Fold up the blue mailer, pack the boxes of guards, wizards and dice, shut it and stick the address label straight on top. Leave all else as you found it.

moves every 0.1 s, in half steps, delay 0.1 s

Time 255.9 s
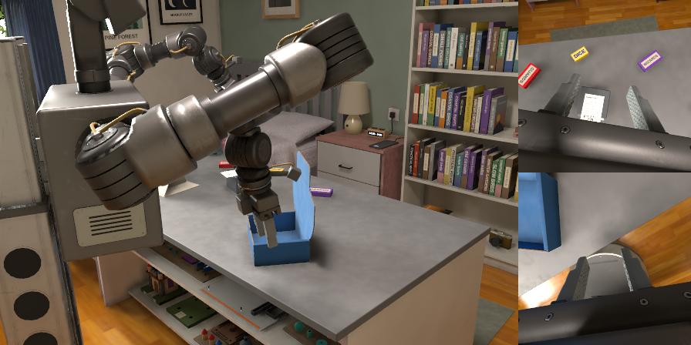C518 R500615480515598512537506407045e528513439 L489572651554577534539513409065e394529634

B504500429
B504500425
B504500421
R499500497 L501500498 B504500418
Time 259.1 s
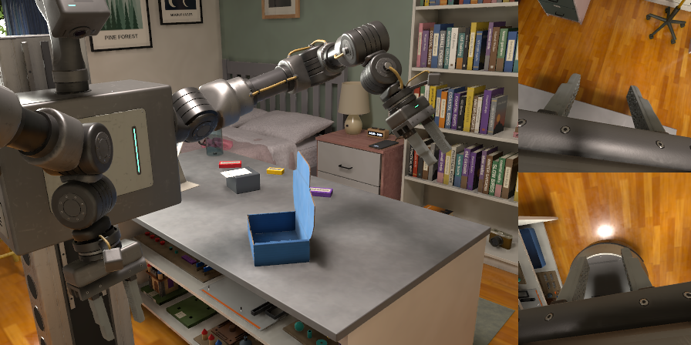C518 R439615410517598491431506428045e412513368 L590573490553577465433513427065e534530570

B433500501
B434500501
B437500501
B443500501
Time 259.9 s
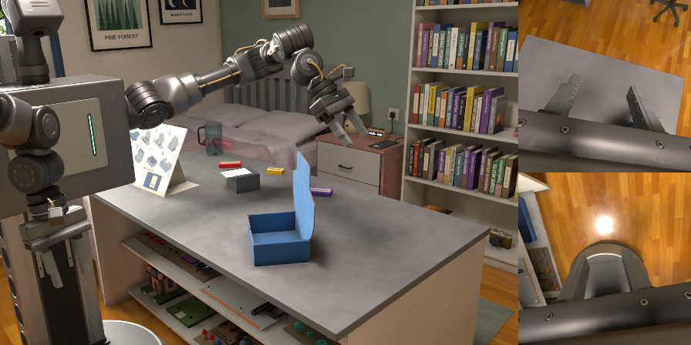C518 R404615448518598491431506428045e378513405 L555572529553577465433513427065e500530608

hold
B498500504
B501500513
B501500525
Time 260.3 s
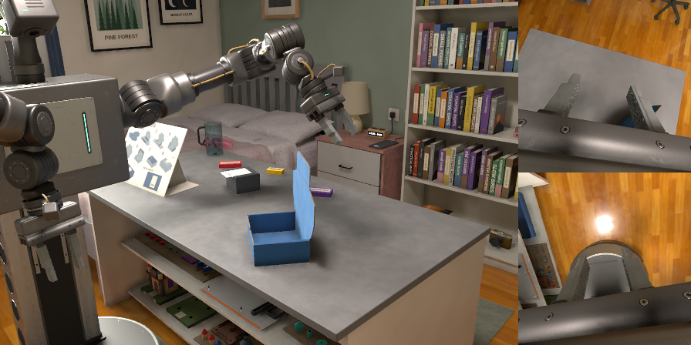C518 R401615452518598491431506427045e375513409 L552572534554577466434513426065e496530613

L498498506 B500500537
B499500547
R502500501500498500500 B500500557
L499500502 B500500564
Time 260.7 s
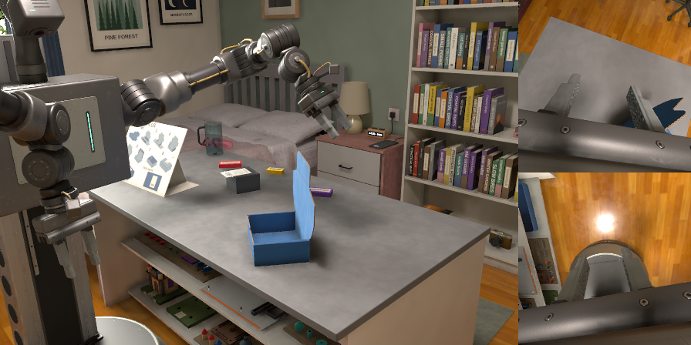C518 R409615457518598493439506421045e388513412 L551572553557577471442513420065e487530627

B500500570
B500500575
R499498502 L498498504 B500500579
L499498502 B500500581
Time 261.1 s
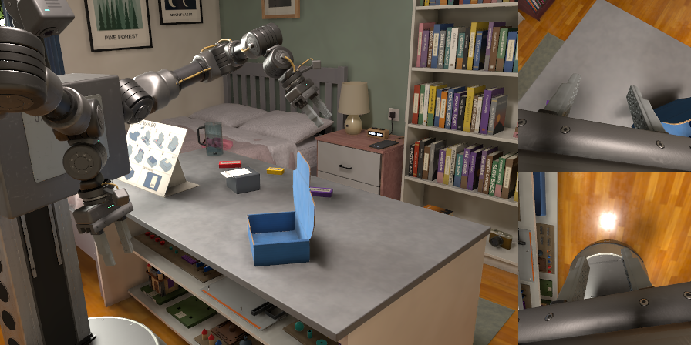C518 R424615469519598497457506410045e412514420 L543572593561577483459513410065e465530651

B500500580
B500500579
B500500576
B500500570
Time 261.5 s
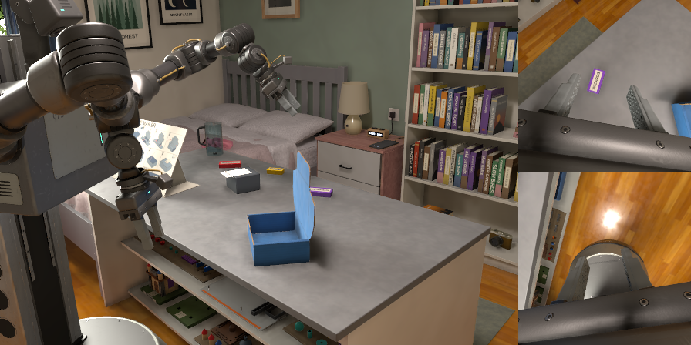C518 R438615487519598502480506402045e437514437 L524572635564577498481513403065e435530674

B499500564
L501500498 B499500555
R499500497 B500500546
B500500537
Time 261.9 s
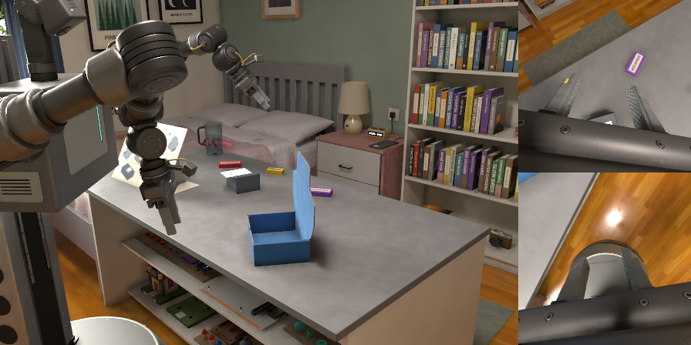C518 R445615504519598505499506400045e454514454 L501572665563577510500513401065e406530686

L503500497 B500500526
B500500515
R499500497 L502498494
hold
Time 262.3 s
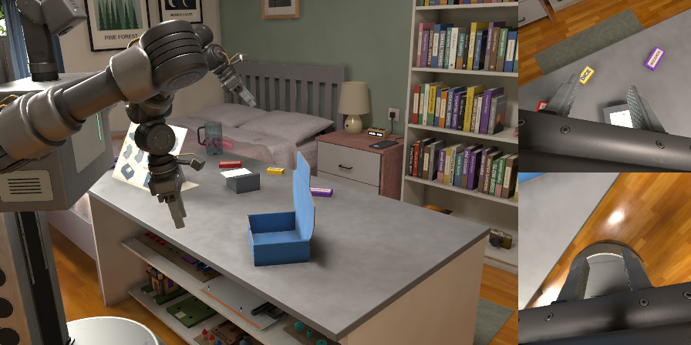C518 R448615511518598507507506400045e461514462 L490572677562577516509513401065e394530690

hold
hold
L499500502
hold
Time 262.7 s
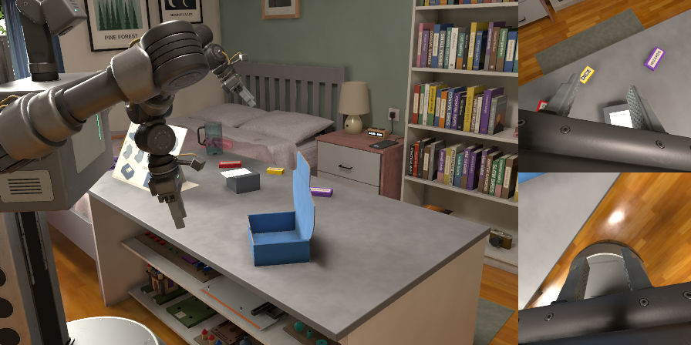C518 R448615511518598507507506400045e461514462 L490572676562577516509513401065e394530690

hold
L484530528498500506500
L467562558495502511500
L456584577493502512500
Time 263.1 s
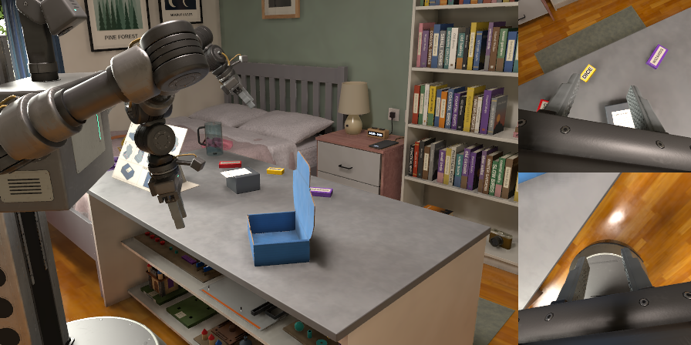C518 R448615510518598507507506400045e461514462 L489576680560579515508513401065e393531690

L456584579493504512500
L457582575495502513500
L458580573494502515500e475552507
L458578573494502515500
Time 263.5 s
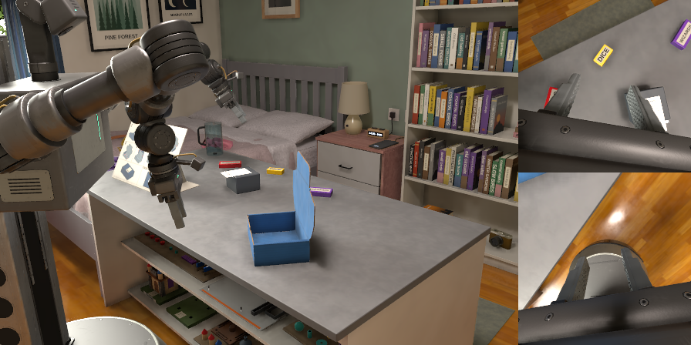C518 R448615511518598507507506400045e461514462 L480592695553584510505508400065e385543693

L457580575494502515500
L458576573495502513500
L456578573495502513500
L459576572497502512500
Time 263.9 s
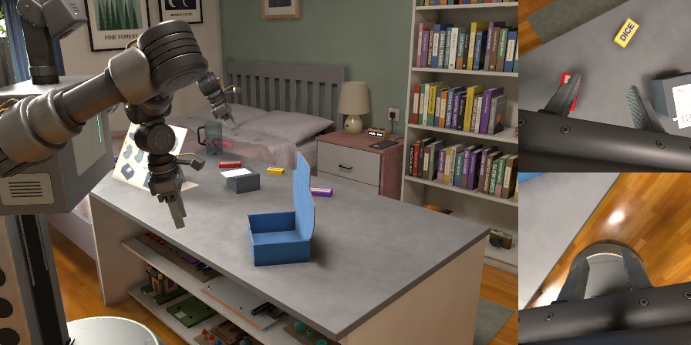C518 R448615511518598507507506400045e460514462 L472608710544589505503504400065e382550694

L461576570497502512500
L461574570496502514500
L463568567495502513500
L475544544
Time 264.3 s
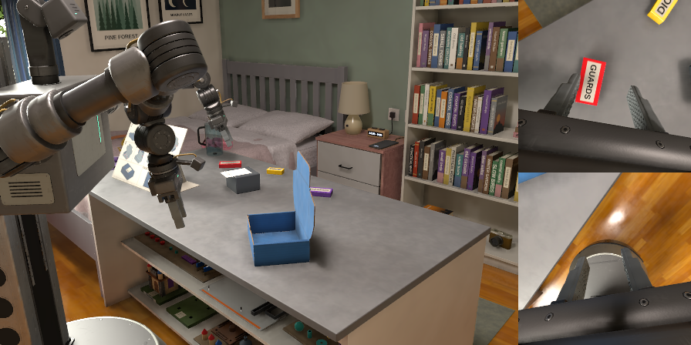C518 R448615511518598507507506400045e460514462 L464624724536593501501501400065e385551694

hold
hold
hold
hold
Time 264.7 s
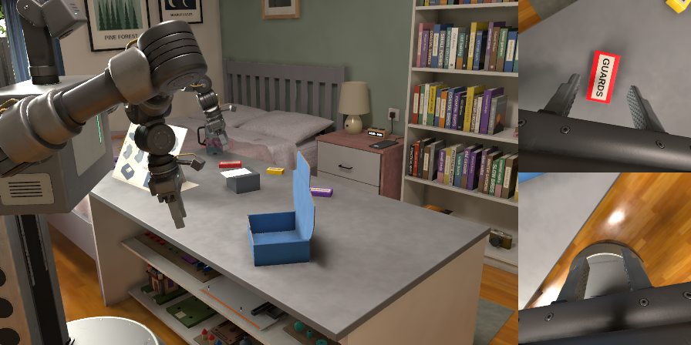C518 R448615511518598507507506400045e460514462 L461628728534594500501500400065e388550693

hold
L499530497
L499558497
L498572499
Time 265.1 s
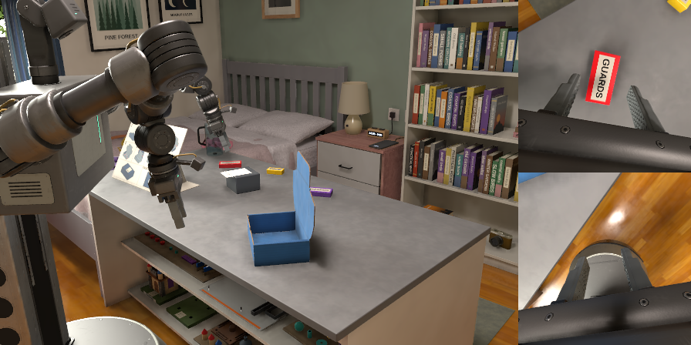C518 R448615511518598507507506400045e460514462 L461631728534594500501500400065e388551693

L500564500e512520497
L498556499e510524496
L498548499
L498530499
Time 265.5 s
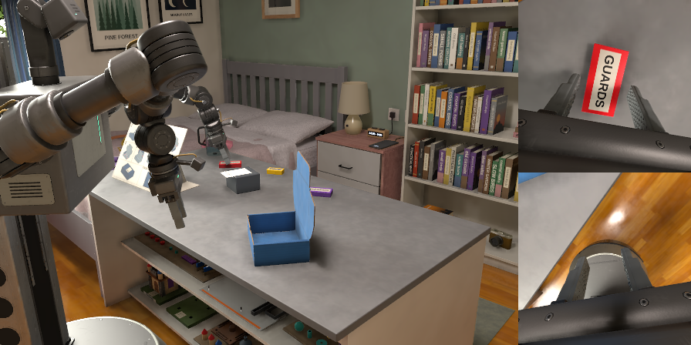C518 R448615511518598507507506400045e460514462 L461644728534594500501500400065e390554693

L500512500
hold
hold
hold
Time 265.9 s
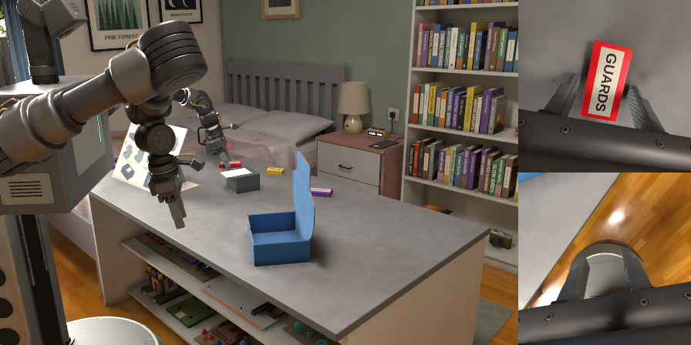C518 R448615511518598507507506400045e460514462 L461646728534594500501500400065e391556693

L500498500500500500497
hold
L500498500500500500497
hold
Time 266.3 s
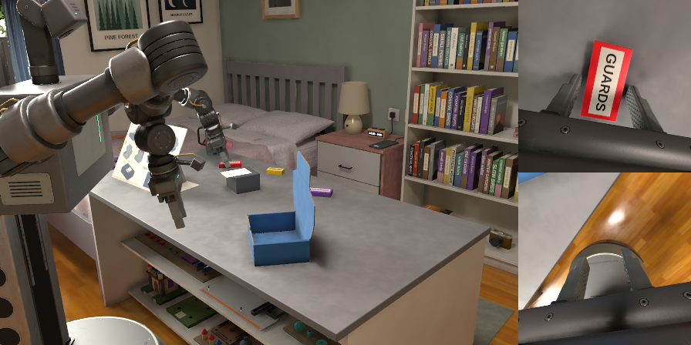C518 R448615511518598507507506400045e460514462 L461646728534594500501500400059e391556693

L500500500500500500497
hold
L500500500500500500497
hold
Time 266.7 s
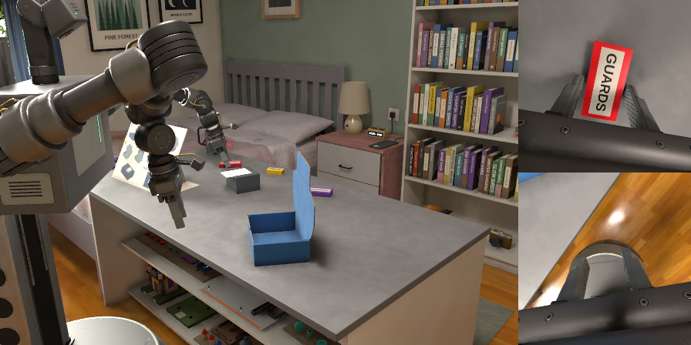C518 R448615511518598507507506400045e460514462 L461646728534594500501500400053e391556693

L500500500500500500497
hold
L500500500500500500497
hold
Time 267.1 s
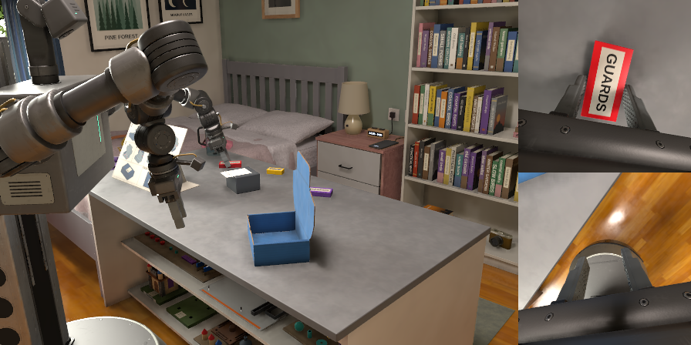C518 R448615511518598507507506400045e460514462 L461646728534594500501500400047e391556693

L499498497500500500497
hold
L500498500
hold
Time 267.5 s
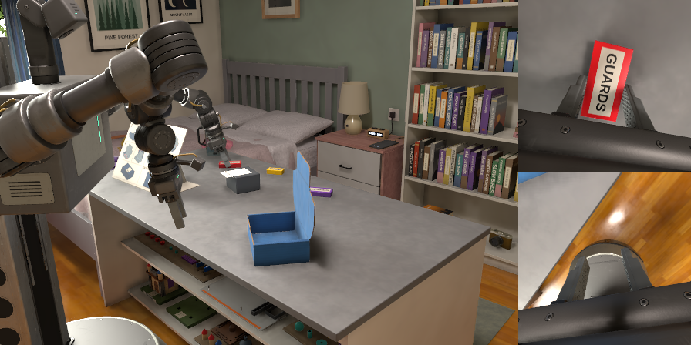C518 R448615511518598507507506400045e460514462 L461646728534594500501500400047e391556693

L500500500
hold
L500494500
L500462500
L503428493
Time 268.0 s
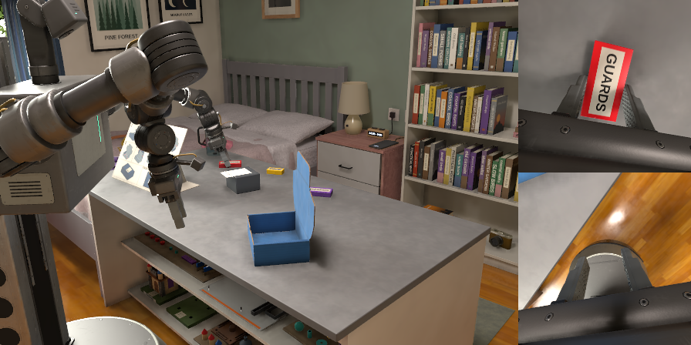C518 R448615511518598507507506400045e460514462 L461646728534594500501500400047e391556693

L509414465
L516424433500498500500
L524446402
L530464383
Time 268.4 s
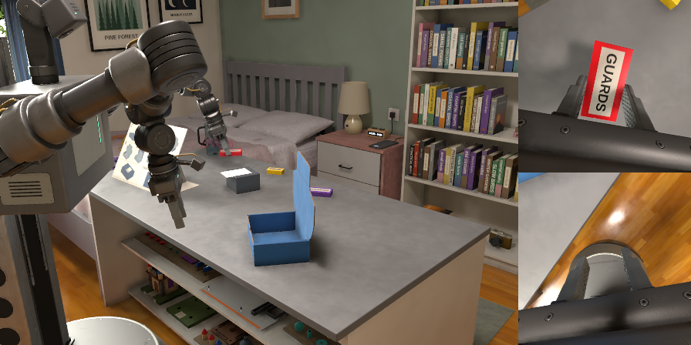C518 R448615511518598507507506400045e460514462 L464630719535594501502500400047e385553694

L534474373499498502500
L534474373
L533476371
L531476370500498500500
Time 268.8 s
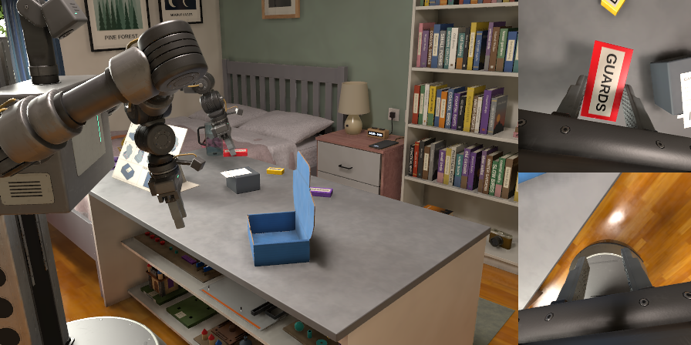C518 R448615511518598507507506400045e460514462 L470625695534594501503500400047e386552694

L530480369e553476488
L530482369
L527486370
L525490369497498501500
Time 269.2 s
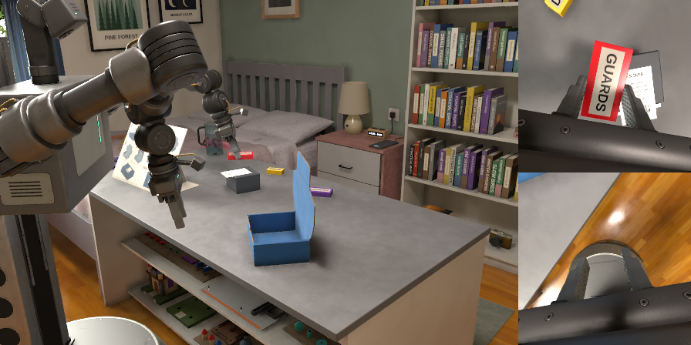C518 R448615511518598507507506400045e460514462 L476621669534594502504501400047e396548692

L523494369e594470462
L521496368e600470454
L520498367500498500500e604468444
L520498367e610470431
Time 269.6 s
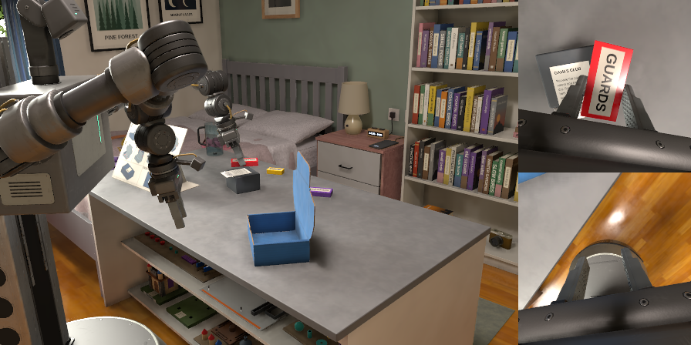C518 R448615511518598507507506400045e460514462 L481620642534594502505500400047e414542685

L519498369500498500500e610474421
L521498368498498499500e606470408
L520500367e602458393
L521498368500498500500e596458382
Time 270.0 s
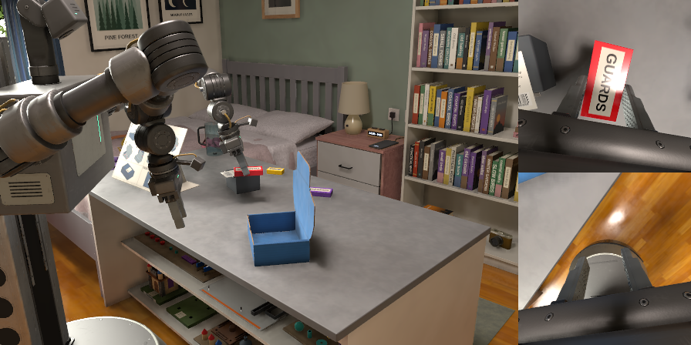C518 R448615511518598507507506400045e460514462 L485620616534594502507500400047e436537669

L523498370500498500500e587472378
L524502373e575488380
L526504377498498499500e564494380
L526506377e553488375
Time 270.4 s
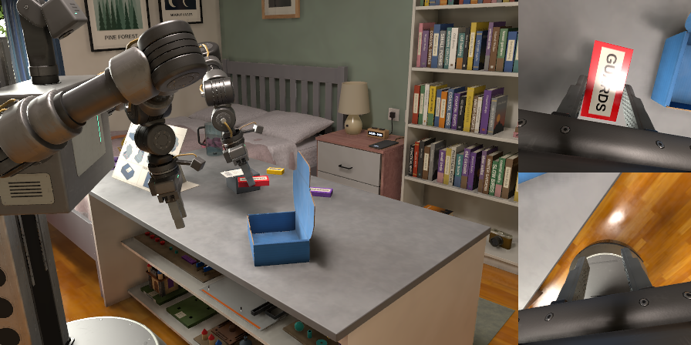C518 R448615511518598507507506400045e460514462 L489620590534594503508500400047e454530645

L530506378500498500500e542482370
L530506378e534490369
L531506381500498500500e526502378
L531508381
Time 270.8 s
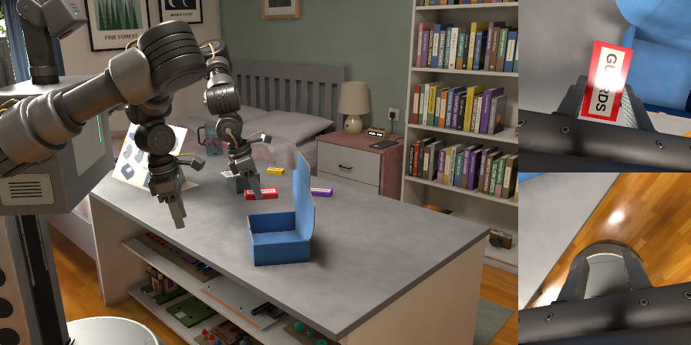C518 R448615511518598507507506400045e460514462 L495621566534594504509501400047e463528619

L531508381
L529508380498498499500
L528512384
L528522394
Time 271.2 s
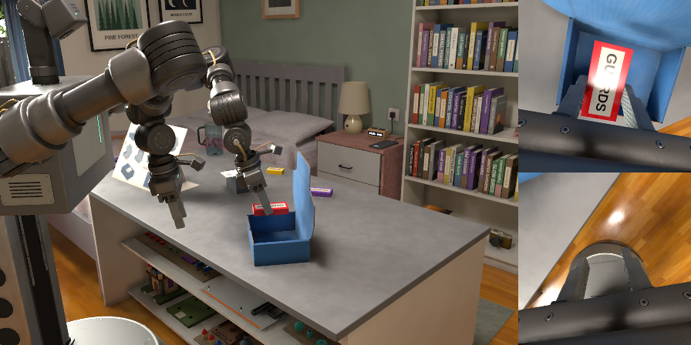C518 R448615511518598507507506400045e460514462 L501623542533594504511500401047e466532595

L520550428
L510576467
L502586494
L502574501
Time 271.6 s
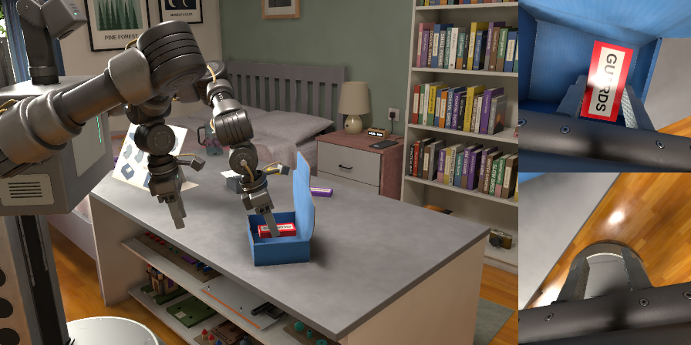C518 R448615511518598507507506400045e460514462 L505634529533594504511500401047e465541579

L499558502
L500542500
L499524502
hold
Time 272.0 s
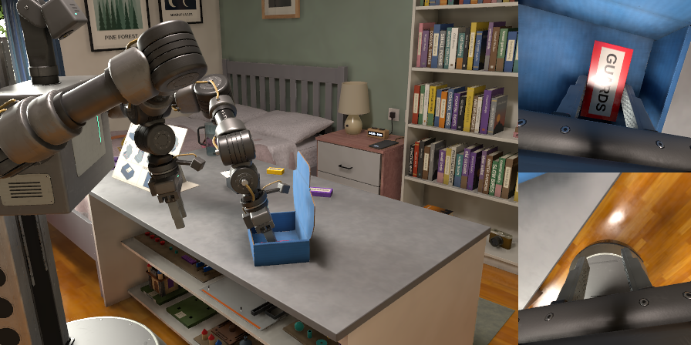C518 R448615511518598507507506400045e460514462 L505645529534594503511500401047e466550578

hold
L500500500
L500500500
L498500499500500500510
hold
L498498499
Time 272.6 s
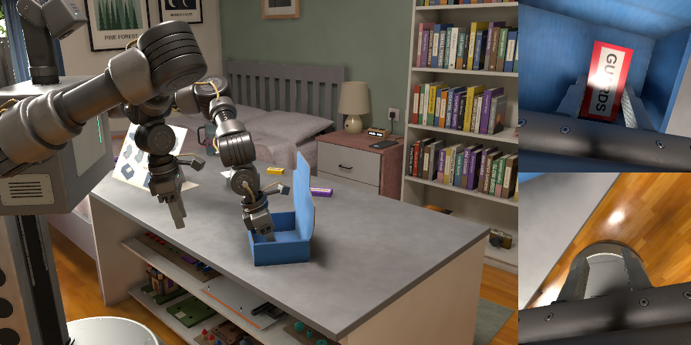C518 R448615511518598507507506400045e460514462 L505646529534594503511500401047e466551578

hold
L500474500
L500432500
L502398512
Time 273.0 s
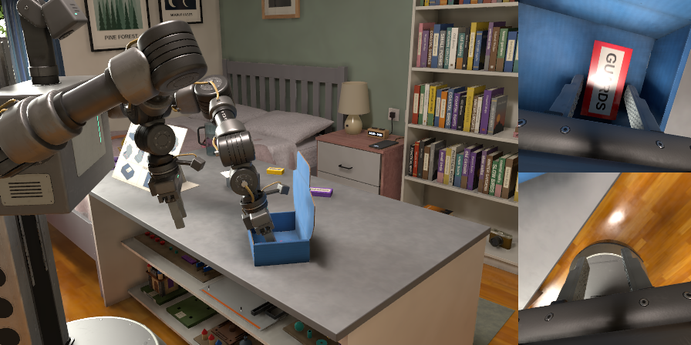C518 R448615511518598507507506400045e460514462 L504644529534594503511500401057e466550578

L498392530500502500500
L498418562502506501500
L495454598502508501500
L495480624500510500500
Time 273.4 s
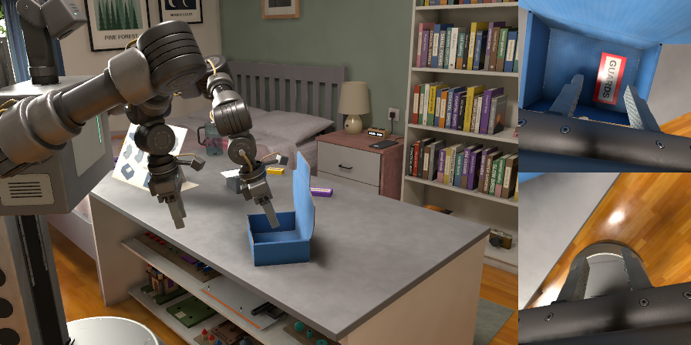C518 R448615511518598507507506400045e460514462 L504625535534594503509500400057e466536586

L495492630499512502500e494480637
L501494631500514500500e485482633
L511494628500514500500
L524496628500514500500
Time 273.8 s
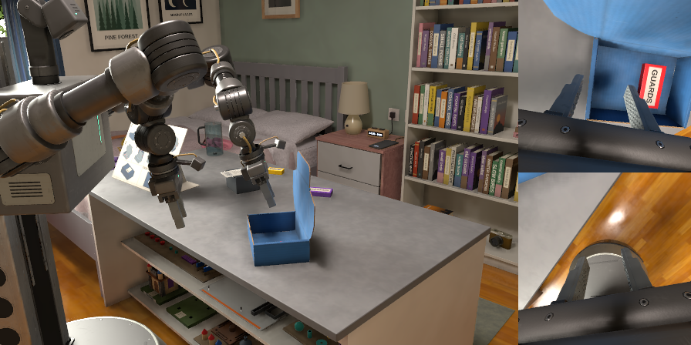C518 R448615511518598507507506400045e460514462 L504622560534594500501500400057e465531613

L536498624499512502500
L549500621500514500500
L559500616500514500500
L565502612502514501500e473506558
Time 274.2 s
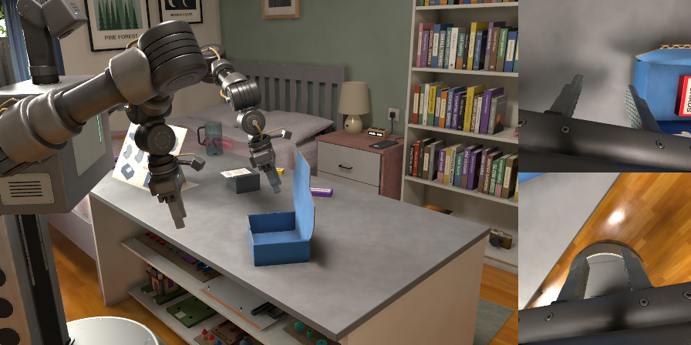C518 R448615511518598507507506400045e460514462 L510622585534594497491499400057e459532636

L569504610502514501500
L568506605501514498500
L568510605501514498500
L568514601500514500500
